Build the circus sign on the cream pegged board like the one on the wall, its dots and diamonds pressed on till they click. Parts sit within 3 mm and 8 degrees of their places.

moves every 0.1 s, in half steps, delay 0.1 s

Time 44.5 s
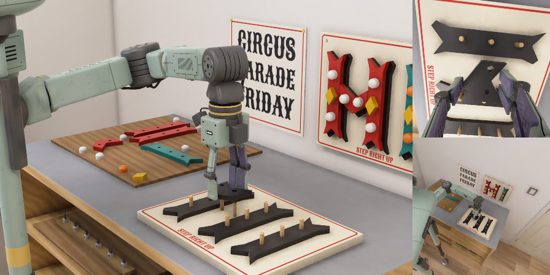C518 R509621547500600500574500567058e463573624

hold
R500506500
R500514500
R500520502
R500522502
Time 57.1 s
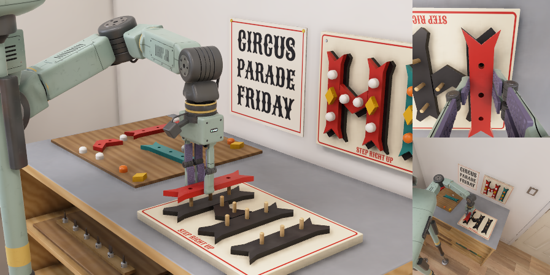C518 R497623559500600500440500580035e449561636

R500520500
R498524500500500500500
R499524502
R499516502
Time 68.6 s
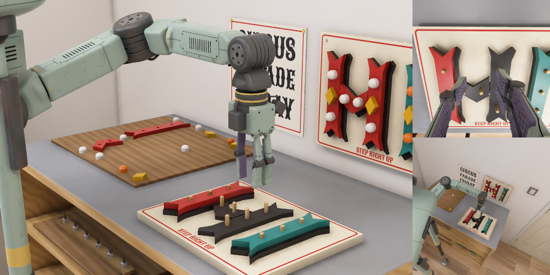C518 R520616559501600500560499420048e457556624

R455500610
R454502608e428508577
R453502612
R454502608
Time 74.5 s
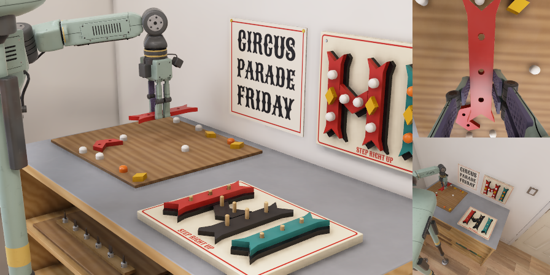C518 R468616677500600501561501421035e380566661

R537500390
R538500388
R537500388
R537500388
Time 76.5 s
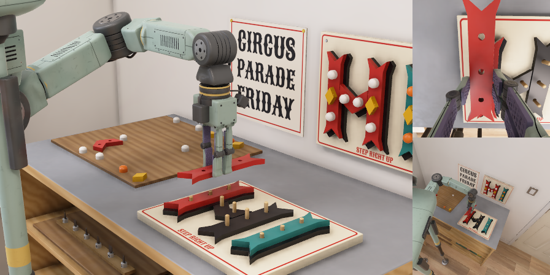C518 R506617563499600500561501421035e452558631

R536502393500502498500
R534506395
R530512412
R520518439
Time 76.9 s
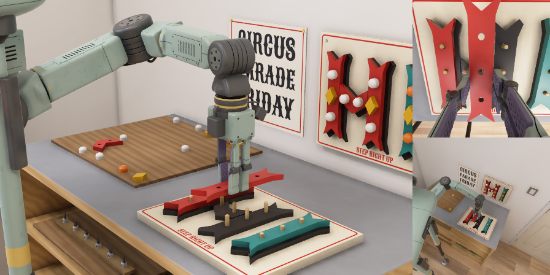C518 R512617544500600501560501420035e462558618

R509516471
hold
hold
hold
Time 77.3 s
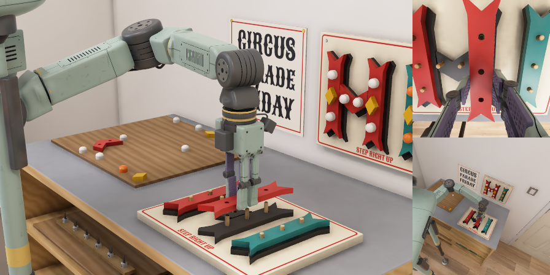C518 R515620535500600500560500420035e466559611

R502506500
R502514500
R502520500
R500520500
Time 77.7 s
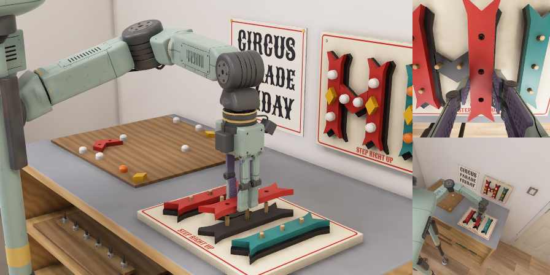C518 R515621535500600500560500420035e466560611

R500518498
R500520498
R501524498
R502524500
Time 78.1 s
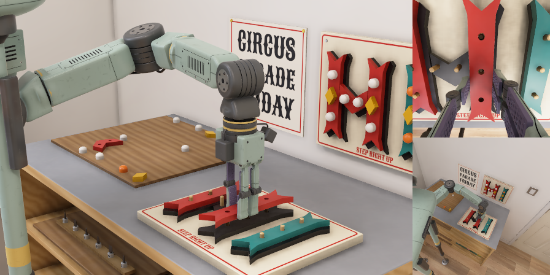C518 R515626535500600500560500420035e467562611

R502516500
R500508498
hold
hold
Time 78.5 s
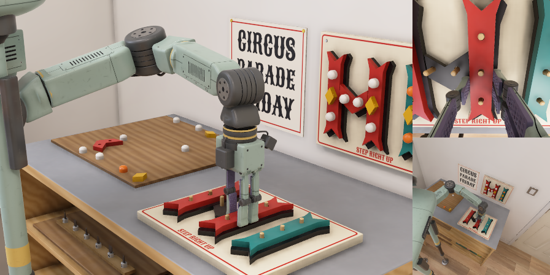C518 R515629535500600500560500420035e467563611

R501500498500500500516
hold
hold
hold
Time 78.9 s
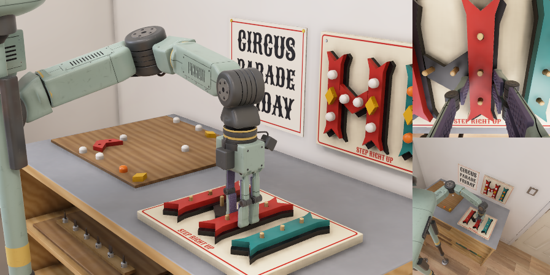C518 R515629535500600500560500420044e468563611

hold
hold
R499496502
R500482502
R499464502
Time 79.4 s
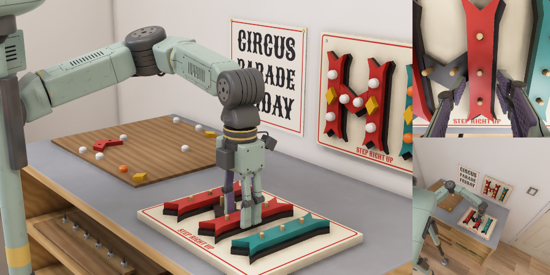C518 R515629535500600500560500420051e468563611

R493452512
R482450529500504500500
R463458558500514500500e463486558
R448472583500528500500
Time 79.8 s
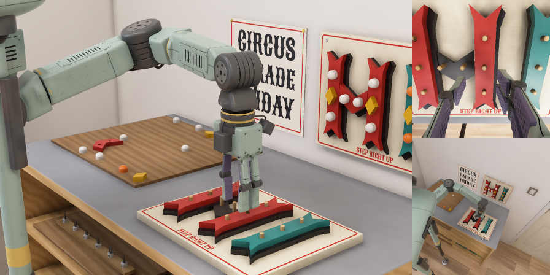C518 R513619539500600500558500419051e463558617

R439486597500544500500
R437496598500558502500
R435500598500566502500
R436502600500568502500
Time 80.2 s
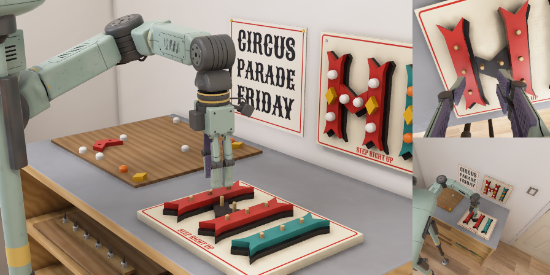C518 R502616556501600500534500406051e453559632

R434500602500570502500
R436502600500570502500e413542575
R435502598500570502500e409546567
R438502600500568502500e402540561
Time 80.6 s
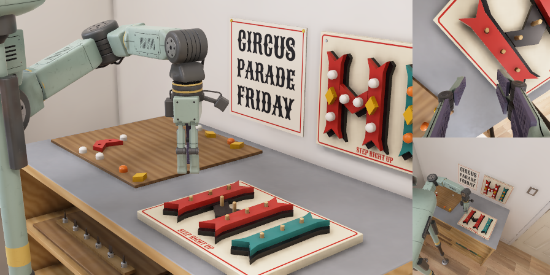C518 R489616576501600499487500401051e435565649

R436500602502570501500e389510550
R436500602502570501500e379504544
R435500598500568502500e374498533
R436500600500570502500e374506525
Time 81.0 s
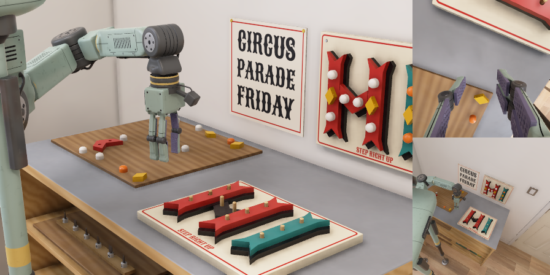C518 R474616599501600500437500422051e406570661

R438500600500568502500e374500514
R437500598500568502500e375494504
R436502600502570501500e375490493
R436500600502570500500e379490484
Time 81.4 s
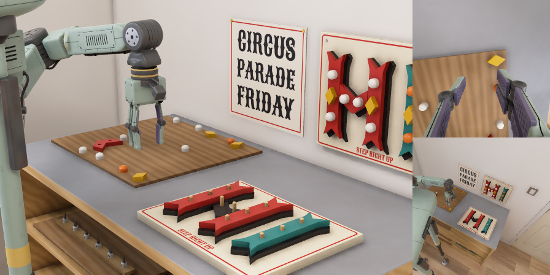C518 R463616616500600499411500455051e386570663

R438500600500568500500e392504481
R438500600500568502500e399498475
R436502600502570501500e409504473
R436502600502570500500e416496467
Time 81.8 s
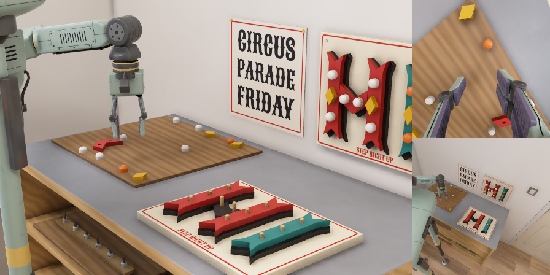C518 R448616639500600499400500508051e358570657

R437504598500566500500e429504470
R436510600500562502500e434492467
R439520597502550501500e446502472
R445528588502534500500e460514479
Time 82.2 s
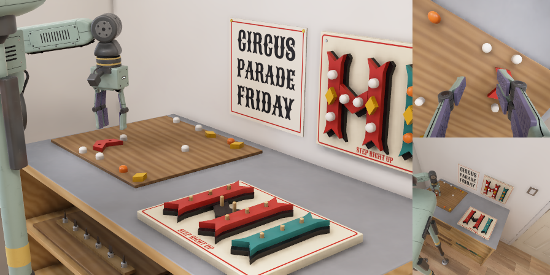C518 R434618660500600499414500550051e344570651

R463536558502516500500e472524488
R479538532e486522495
R494524510e498514500
hold
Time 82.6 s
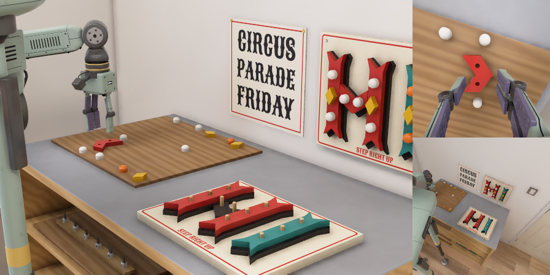C518 R428624670500600500419501559051e340574649

R502500500
hold
hold
hold
R502510500
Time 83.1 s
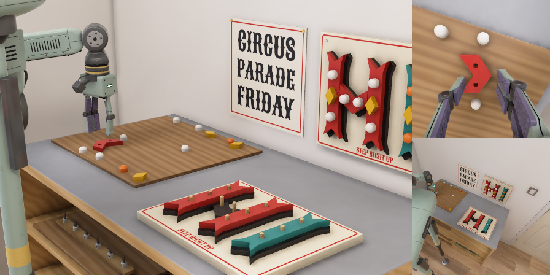C518 R428625670500600500419500559051e340575649

R502520500500502500500
R502532500
R500534500
R500530498
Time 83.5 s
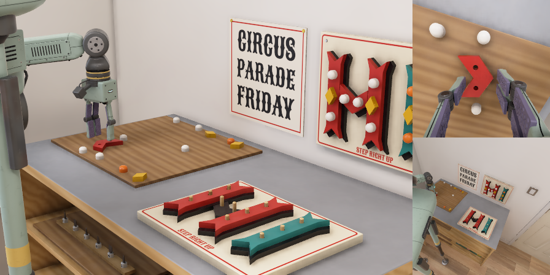C518 R428631670500600500420500560051e340578650

R500522500
R500512500
hold
hold
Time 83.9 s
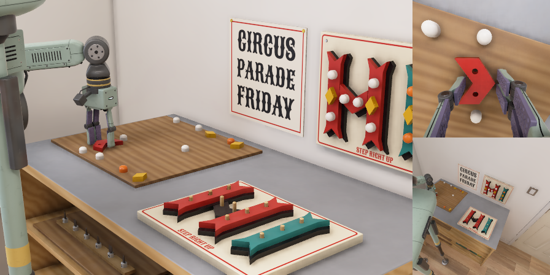C518 R428634670500600500420500560051e340579650

R500500500
R500500500500500500478
hold
hold
hold
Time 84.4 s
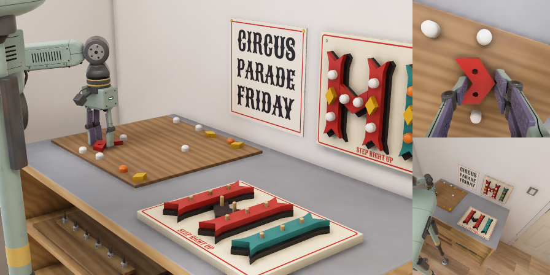C518 R428634670500600500420500560039e340579650

hold
hold
R500498500
R500482500
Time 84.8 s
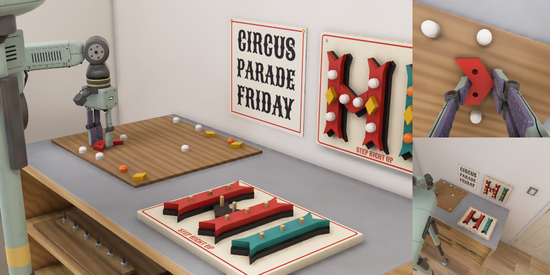C518 R428633670500600500420500560038e340579650

R501462498
R509442487500498500500
R518432473500496500500
R536438446498488500500
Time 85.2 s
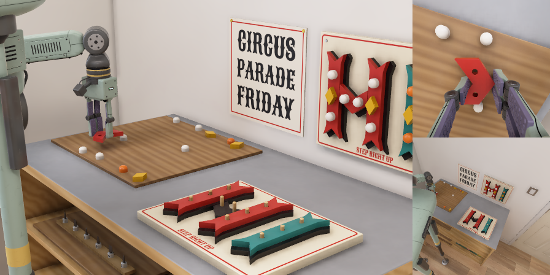C518 R430623668500600501419500559038e341574650

R551456422498480500500
R560476409500474500500
R563488404500470500500
R563496404498468500500
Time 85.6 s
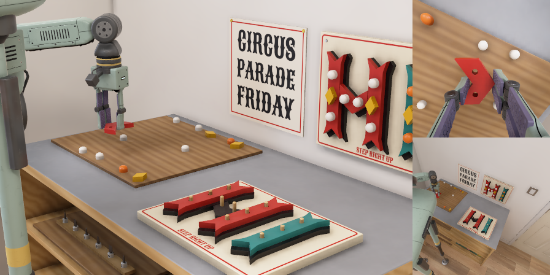C518 R441617650500600501410499544038e351565653

R561498405498468500500
R563500404500466498500
R563500404500468498500
R563502404498468499500e592478515
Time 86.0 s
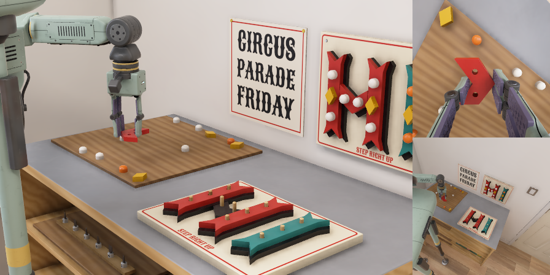C518 R454616631500600501403499522038e367557657

R565500402498468499500e605492516
R564500406500468498500e611508514
R563500404500466498500e617508506
R562500407498466499500e614500495
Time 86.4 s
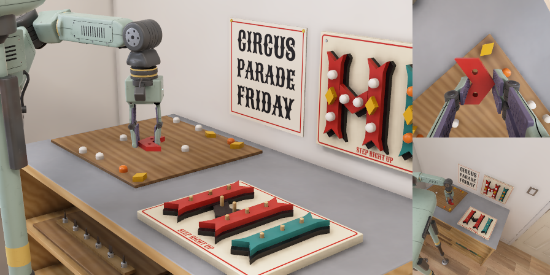C518 R467616611500600501400500499038e390557659

R563500404498466500500e621506489
R563500404500466500500e622500478
R563502404500468498500e619506471
R563498404500468498500e617508463
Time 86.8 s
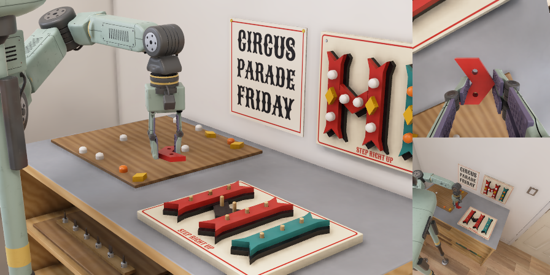C518 R480616592499600500403500476038e416557655

R561500405500468498500e608500453
R563500404500466498500e603492442
R562500407500468498500e601514442
R564502406500468498500e598518437
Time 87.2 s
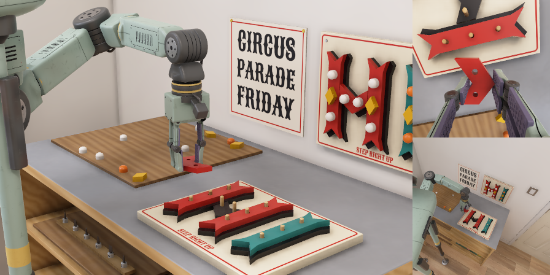C518 R492616572500600500411500455038e438557644

R564504406500470498500
R562506407500478498500
R555508414498486499500
R543514438
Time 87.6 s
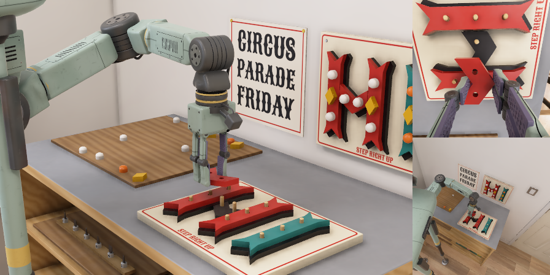C518 R505618553499600500420500440038e455558628

R526518465500498498500
R511512485
hold
hold
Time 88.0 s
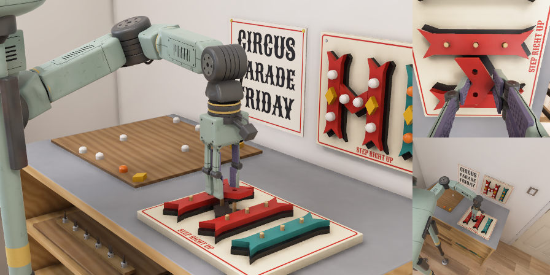C518 R508620548500600500420500440038e459559624

hold
R500506502
R500514502
R499518502
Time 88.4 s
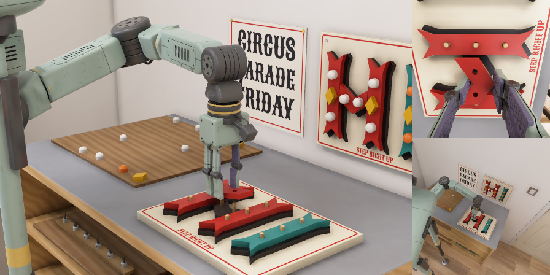C518 R508621548500600500420500440038e459560624

R498516500
R500518500
R500524500
R500526500
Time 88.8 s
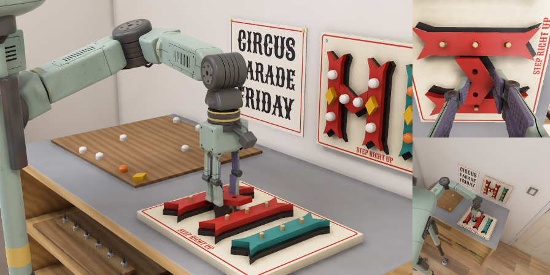C518 R508625549500600500420500440038e459562625

R500524500
R500514500
R500506500
hold
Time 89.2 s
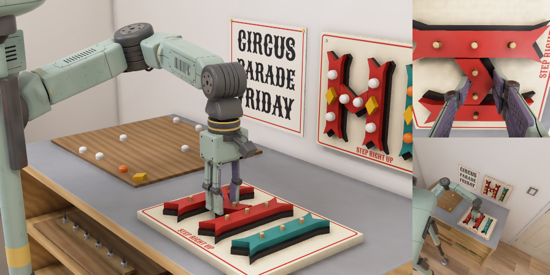C518 R508629549500600500420500440038e460563625

hold
R500500500500500500513
hold
hold
hold
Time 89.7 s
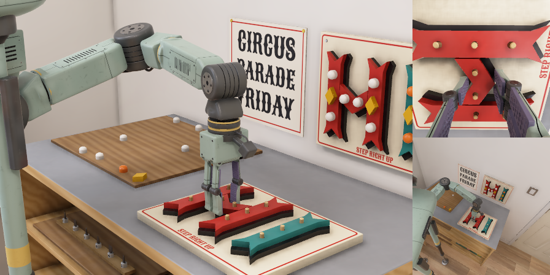C518 R508629549500600500420500440049e460563625

hold
hold
R500490500
R500472500
R498456507
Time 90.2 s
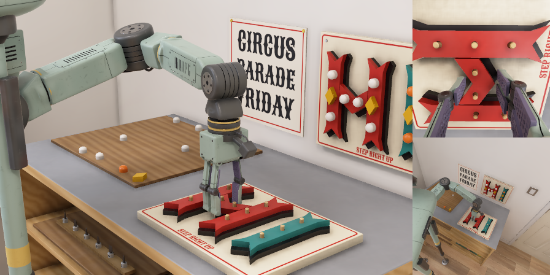C518 R508627549500600500420500440051e459562625

R495450520
R491454547
R485466580
R478482604
